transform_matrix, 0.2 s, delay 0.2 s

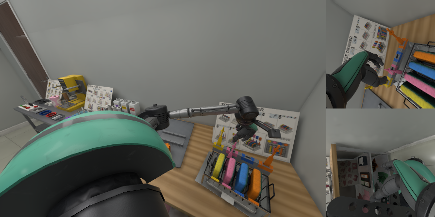R 73 -222 701, 55 83 -9, 57 -45 -69, 96, tips 15 -12 123, 21 106 124, 4 106 125, -13 107 122, -28 104 102. L 551 267 1021, -10 22 -97, -99 11 13, 36, tips 15 -21 124, 23 -73 126, 6 -71 125, -10 -40 66, -21 -39 59. Base. Head 63 28. Camera 61 81 1420, 38 79 -49, 89 -45 -4
right matrix: 0.613 0.568 0.549 0.073 -0.330 -0.448 0.831 -0.222 0.718 -0.691 -0.087 0.701; gripper: 0.096; thumb: 0.015 -0.012 0.123; index: 0.021 0.106 0.124; middle: 0.004 0.106 0.125; ring: -0.013 0.107 0.122; little: -0.028 0.104 0.102
left matrix: -0.139 -0.986 -0.097 0.551 -0.968 0.114 0.224 0.267 -0.209 0.125 -0.970 1.021; gripper: 0.036; thumb: 0.015 -0.021 0.124; index: 0.023 -0.073 0.126; middle: 0.006 -0.071 0.125; ring: -0.010 -0.040 0.066; little: -0.021 -0.039 0.059
base: 0.000 0.000 0.000
head: 1.099 0.488

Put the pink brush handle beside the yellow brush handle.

right matrix: 0.613 0.568 0.549 0.073 -0.330 -0.447 0.831 -0.222 0.718 -0.691 -0.087 0.701
left matrix: 0.463 -0.853 -0.242 0.568 -0.872 -0.487 0.049 0.275 -0.159 0.188 -0.969 1.012; gripper: 0.024; thumb: 0.015 -0.027 0.124; index: 0.023 -0.068 0.125; middle: 0.006 -0.067 0.125
head: 1.096 0.488
